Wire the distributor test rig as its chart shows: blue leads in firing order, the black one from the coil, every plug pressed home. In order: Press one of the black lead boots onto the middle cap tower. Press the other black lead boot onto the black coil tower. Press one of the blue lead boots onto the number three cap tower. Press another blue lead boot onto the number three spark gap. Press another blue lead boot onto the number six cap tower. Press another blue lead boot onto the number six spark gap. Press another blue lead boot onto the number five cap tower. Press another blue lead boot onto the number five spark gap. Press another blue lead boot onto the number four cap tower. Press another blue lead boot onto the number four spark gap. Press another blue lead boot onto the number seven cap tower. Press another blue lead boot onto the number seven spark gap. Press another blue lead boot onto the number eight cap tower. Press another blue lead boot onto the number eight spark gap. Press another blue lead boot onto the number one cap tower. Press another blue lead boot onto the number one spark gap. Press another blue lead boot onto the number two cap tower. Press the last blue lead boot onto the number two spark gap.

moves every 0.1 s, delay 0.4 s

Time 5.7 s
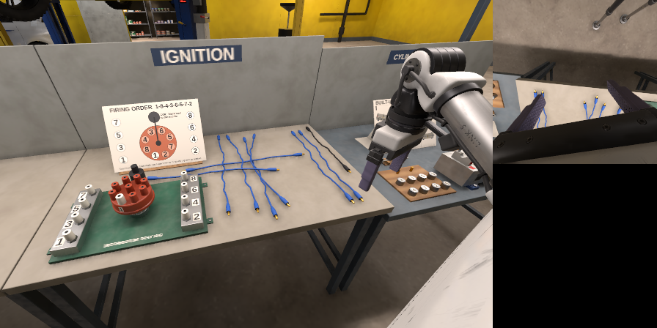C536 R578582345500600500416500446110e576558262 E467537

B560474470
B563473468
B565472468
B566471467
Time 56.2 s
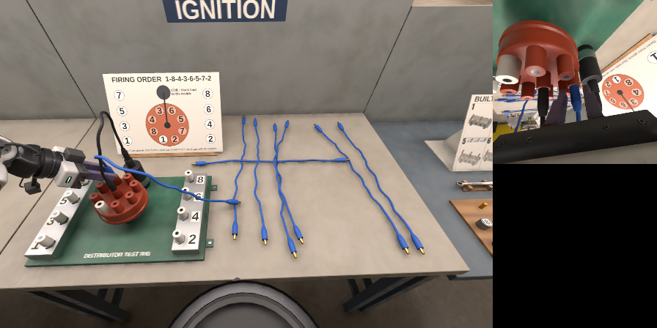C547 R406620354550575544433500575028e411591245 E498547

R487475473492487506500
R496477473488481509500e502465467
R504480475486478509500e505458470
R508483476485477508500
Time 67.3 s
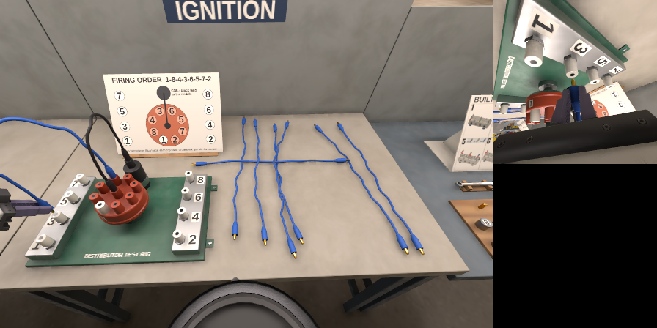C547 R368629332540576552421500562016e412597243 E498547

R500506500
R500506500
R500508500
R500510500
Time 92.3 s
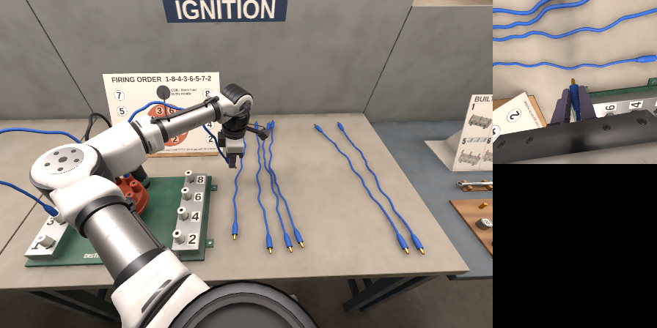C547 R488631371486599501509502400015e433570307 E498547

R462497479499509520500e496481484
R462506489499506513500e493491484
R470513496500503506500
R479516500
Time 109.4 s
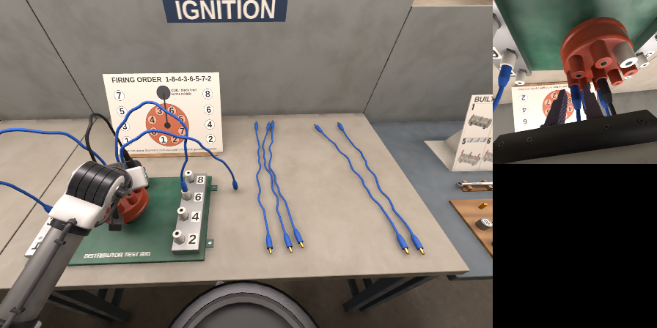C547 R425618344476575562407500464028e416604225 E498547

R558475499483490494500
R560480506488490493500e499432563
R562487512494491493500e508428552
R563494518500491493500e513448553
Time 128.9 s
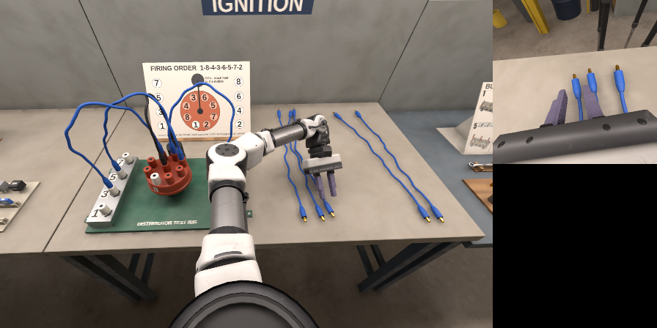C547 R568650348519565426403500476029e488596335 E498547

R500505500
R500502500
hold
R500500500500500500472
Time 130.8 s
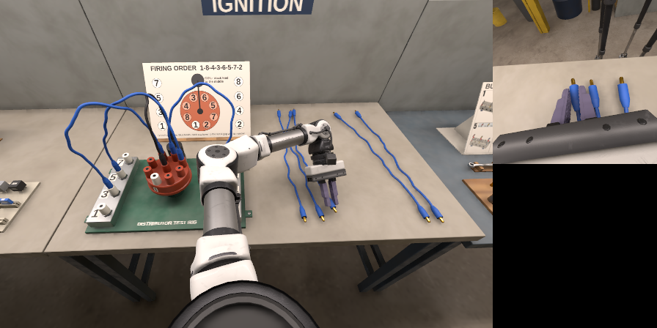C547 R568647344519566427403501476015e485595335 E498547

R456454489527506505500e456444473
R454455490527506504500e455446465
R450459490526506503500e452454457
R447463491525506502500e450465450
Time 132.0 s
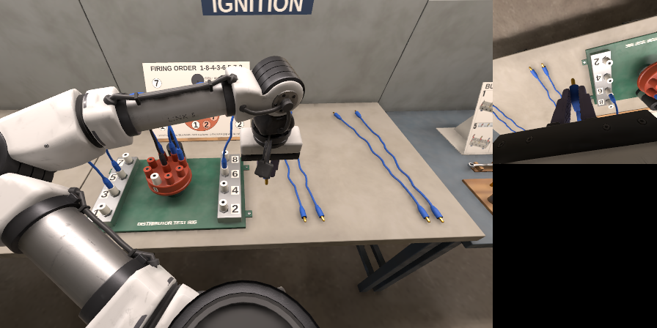C547 R510597333503598518400503499015e428547292 E498547

R434493504514502499500
R434497509514502499500e500554445
R436504517512503500500e504547459
R439510523510503500500e506542476
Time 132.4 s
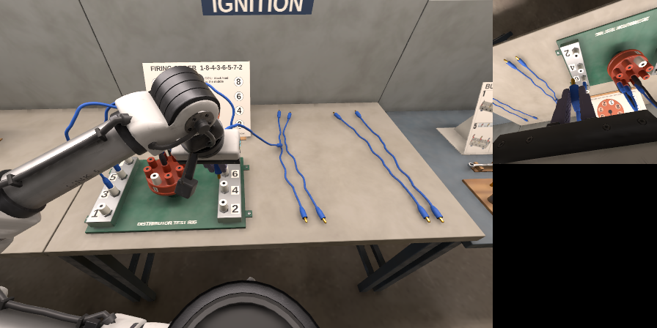C547 R483591332507591540400505505015e412562260 E498547

R444517531508502501500e505535492
R450523538506502501500e504528506
R455527542505502502500e502521513
R460529544504502502500
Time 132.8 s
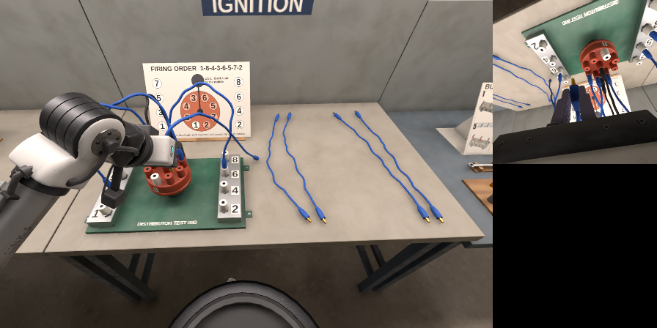C547 R456590337510582556401505510015e411584237 E498547

R470528543503501502500
R481525539
R493522531
R500520524
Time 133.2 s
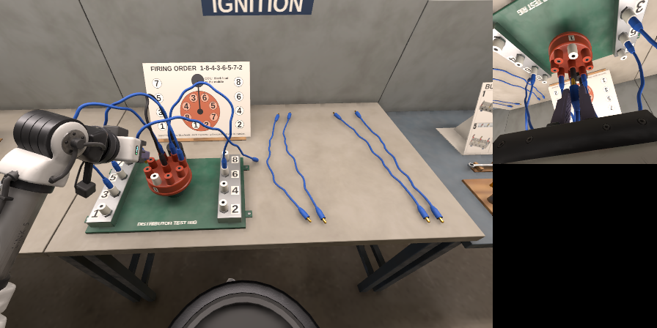C547 R435600352510577563401502514015e412596237 E498547

R503515515e501504509
R503511508e501502504
Re501502502
hold
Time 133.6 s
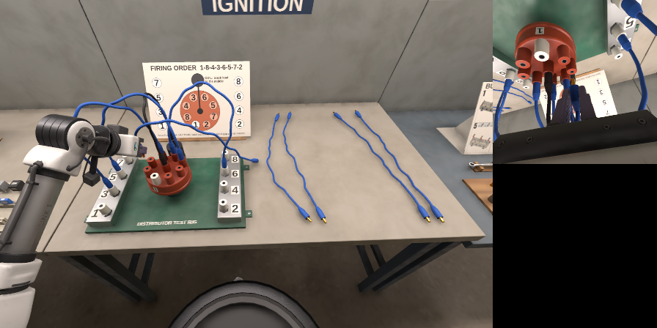C547 R427609367510576564401500514015e413602246 E498547

hold
hold
hold
hold
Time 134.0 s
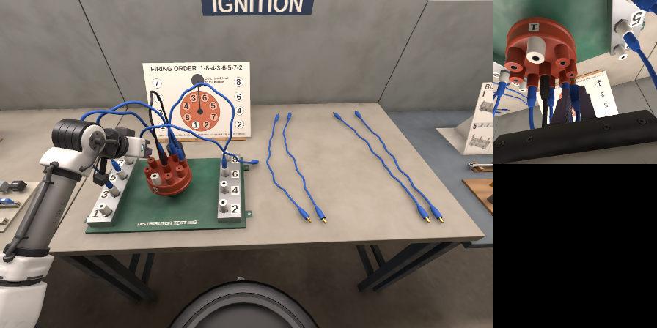C547 R428614370510576564401500514015e413604249 E498547

hold
hold
hold
hold
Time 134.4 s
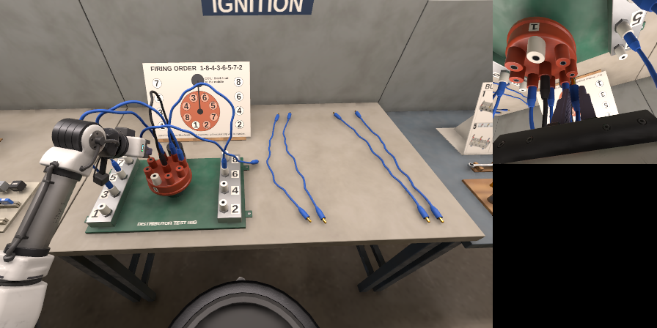C547 R428613370510576564401500514015e413604249 E498547

R500501501501500500500
R501503502503500500500
R501504502
R500505501
R500506501
R500506501
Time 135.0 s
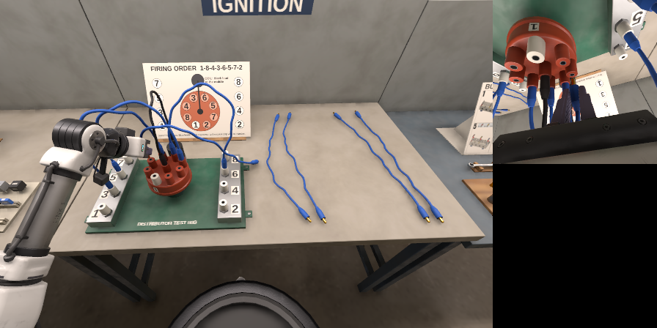C547 R428614370510576565401500514015e414604249 E498547

R500506500
R500506500
R501506500
R501507501e500502497
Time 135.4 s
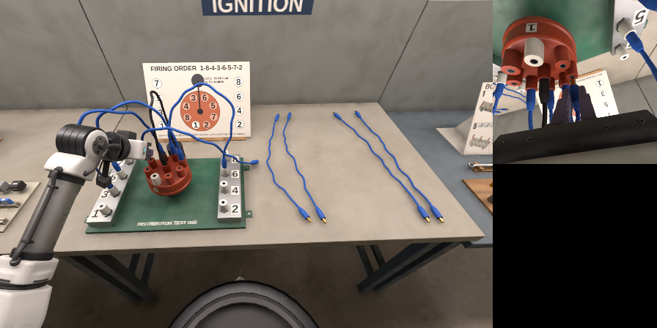C547 R428616370510574566401500514015e414607248 E498547

R501509501500500499500e500501497
R500509501e501504498
R501509501
R501511501
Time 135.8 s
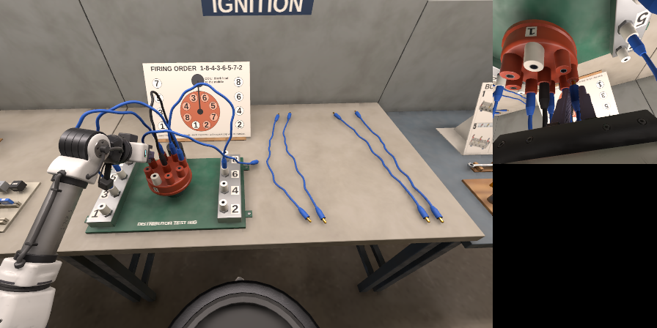C547 R428618370509574566401500514015e415608248 E498547

R501512501
R501514501
R501513501
hold
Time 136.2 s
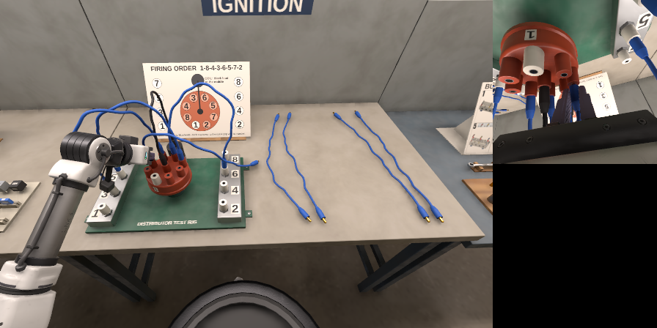C547 R428619370510573567401500514015e415609247 E498547

hold
hold
R501506500
R501502500497500500513
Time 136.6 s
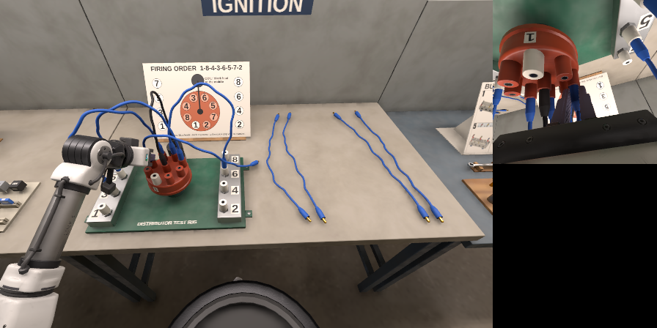C547 R428620371510573568401500514015e415610247 E498547

R501501499
hold
hold
R500500500
hold
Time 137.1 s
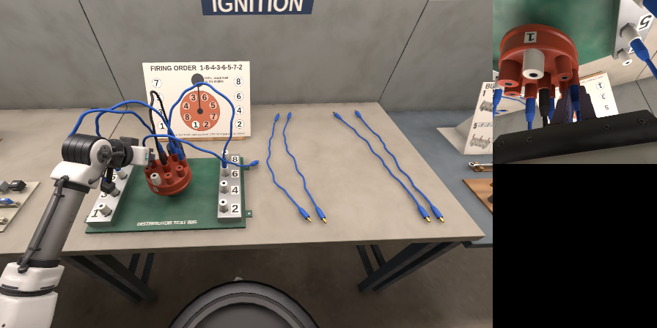C547 R428620370509574567401500514015e415609246 E498547

R500499499
R499495493
R498490485
R497484475500499500500e499493480
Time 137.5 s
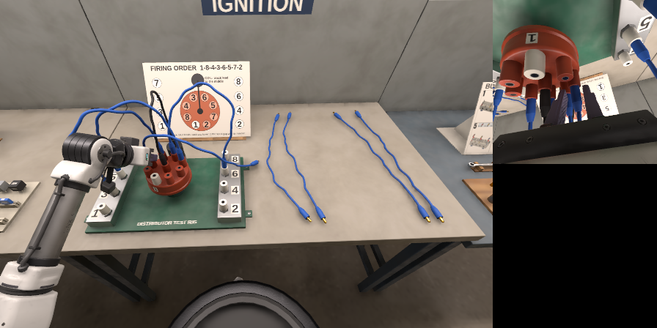C547 R429620370510574566401500514028e415609247 E498547

R496481469498497499500e498489476
R498484467493490497500e497484482
R501490468488483495500e495479489
R505497470486480493500e495479494
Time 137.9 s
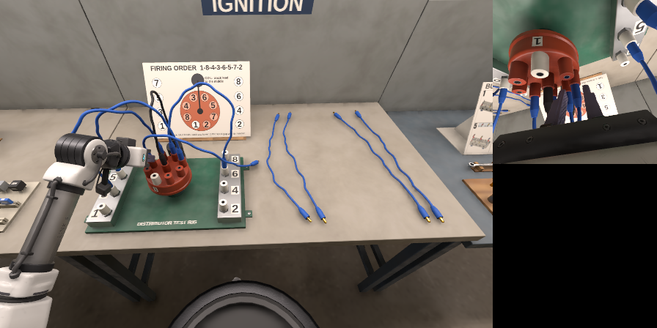C547 R428617366509574566401500514028e415609244 E498547

R507501472486479491500e496484498
R511505471488478490500e498489495
R515508468490477489500e500494489
R519510466492477488500
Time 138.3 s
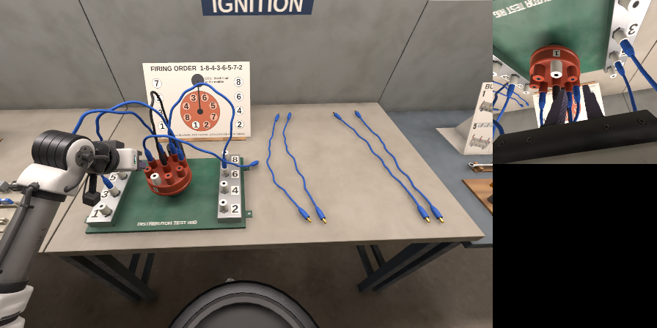C547 R427612352502581559400506496028e414603237 E498547

R521512465494478488500
R521513468496480488500
R519511472497483490500
R515508478498487492500
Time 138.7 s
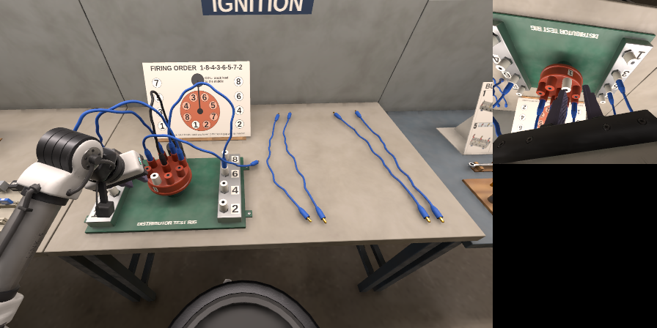C547 R433614339499589545409517463028e413597233 E498547

R511506484499491494500
R506504492
hold
R500501500500500500500
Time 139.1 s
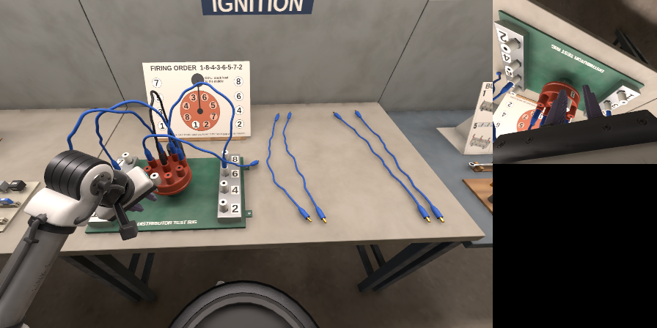C547 R441618325501592540427528437028e417604224 E498547

R500500500
Re500497499
B501496500
B502490500
B503483500
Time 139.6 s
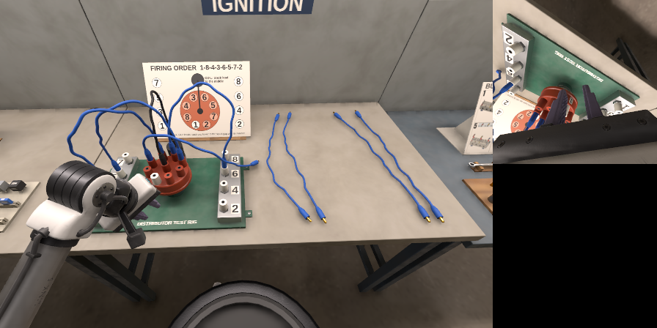C547 R443620323502592540431530435028e418605222 E498547

B503476500
B504470500
B505466500
B506462500
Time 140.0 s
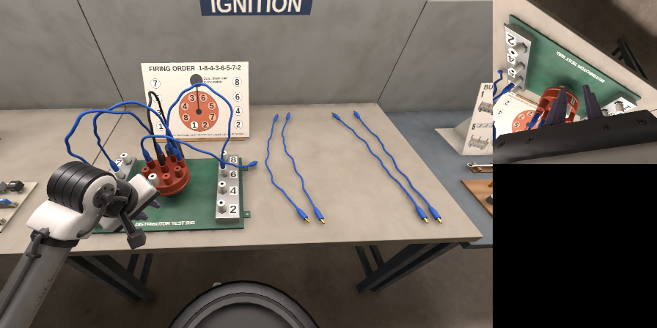C547 R443620323503592539431530435028e417605222 E498547

B506459500
B506458500
B506459499
B506461499
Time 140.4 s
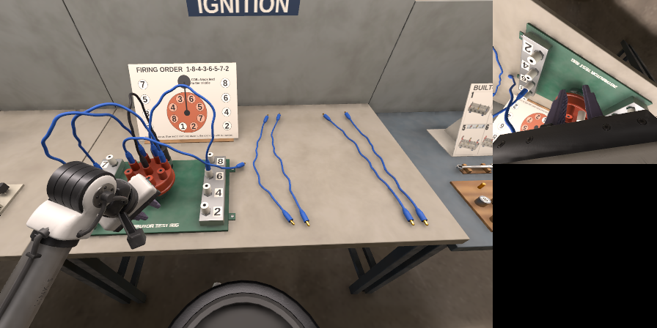C547 R443620323503592540431530435028e416605222 E498547

B505463500
B505466500
B504471500
B503478500
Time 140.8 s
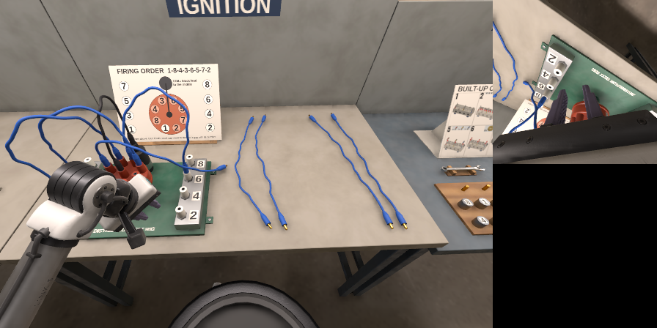C547 R443620323502592540431530435028e415605222 E498547

B502484500
B501491500
hold
hold
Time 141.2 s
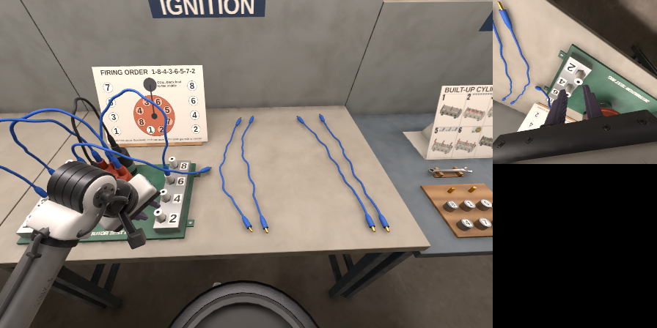C547 R443620323502592539430530435028e416605222 E498547

hold
hold
hold
R503503502500496498500
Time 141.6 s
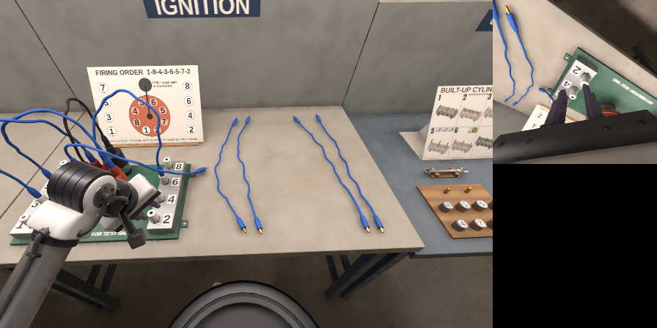C547 R443620323502592540431530435028e418605222 E498547

R506505504499492496500
R510508508499488493500
R513511511499484490500
R518514515500479487500
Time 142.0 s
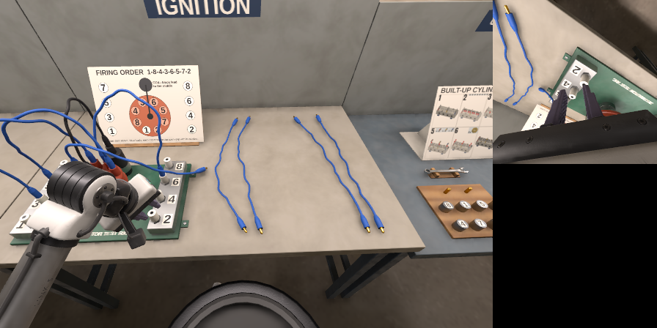C547 R443620323502592540431530434028e418605222 E498547

R521515519501476486500
R523513524503475486500e504520522
R524511528503475485500e504518525
R523509533503475486500e504518532
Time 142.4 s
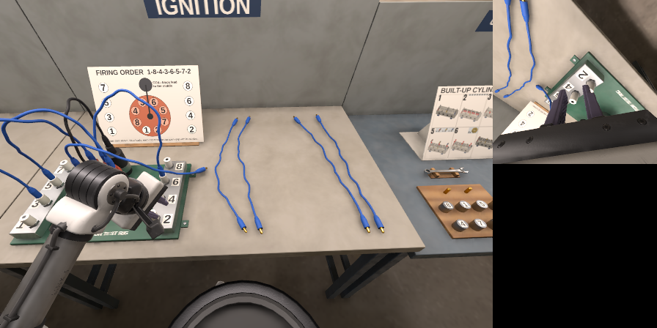C547 R448624327506592539449536422028e418608226 E498547

R521506539503475487500e504516538
R516504545502474488500e503510545
R509502549500473488500e503503550
R502500553497472489500e503497555
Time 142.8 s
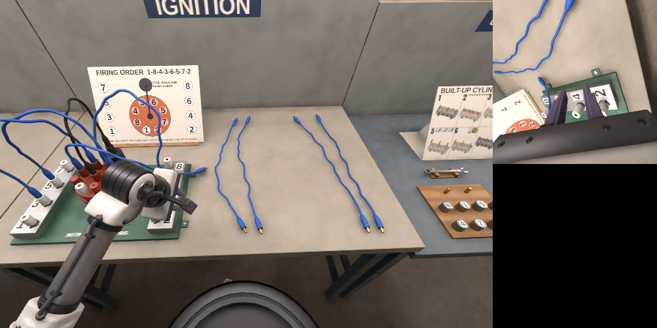C547 R457629337510589544489545411028e419616235 E498547

R496500555496473490500e505492556
R494504550496476491500e507494547
R493510543496480492500e509498536
R494514531498487494500e509502523
